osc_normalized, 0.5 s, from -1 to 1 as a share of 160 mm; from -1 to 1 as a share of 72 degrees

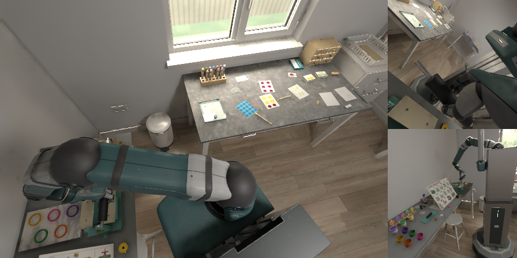R 306 401 1078, -12 5 -99, -36 -93 0, 30, tips 15 25 124, 24 70 125, 7 70 126. Base. Head -28 58. Camera 1 141 1865, 47 -25 -85, -47 -88 0

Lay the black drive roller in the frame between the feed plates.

[-0.006, 0.006, 0.001, 0.000, 0.000, 0.000, 0.69, 0.000, 0.000, 0.000, -0.006, -0.003, 0.000, 0.000, 0.000, 0.000, 0.193, 0.019, 0.167, 0.000, 0.000]
